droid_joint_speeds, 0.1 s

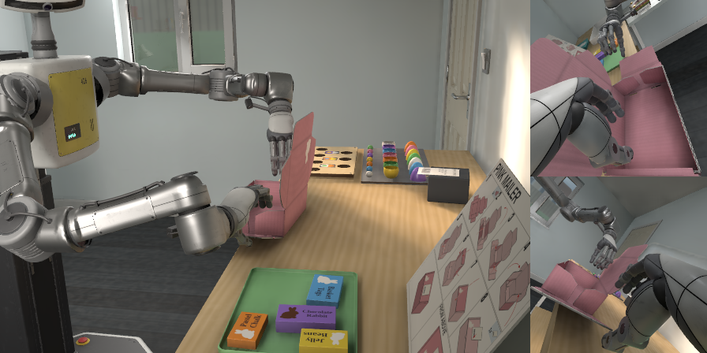R joints 32 47 -8 78 126 -72 -70, 673 -278 932, 18 70 -69, 17 67 72, 75, tips 11 5 134, 25 96 135, 6 96 135, -11 97 132. L joints 71 45 -60 97 91 -60 -13, 675 41 970, 0 -1 -100, -24 97 -1, 48, tips 13 -19 134, 25 -83 135, 6 -83 136, -11 -83 132. Torso joints 694. Base. Camera 924 -1342 1347, -19 94 -28, 98 19 -3

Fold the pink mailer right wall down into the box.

[-0.01, -0.02, -0.01, 0.01, -0.02, 0.01, -0.01, 0.28, 0.000, 0.000, 0.000, 0.000, 0.000, 0.000, 0.000, 0.000, 0.000, 0.000, 0.000, 0.000, -0.17, -0.35, -0.09, -0.42, 0.01, 0.03, -0.59, 0.54, 0.000, 0.000, 0.000, 0.000, 0.000, 0.000, 0.000, 0.000, 0.000, 0.000, 0.000, 0.000, 0.000, 0.000, 0.000, 0.00]
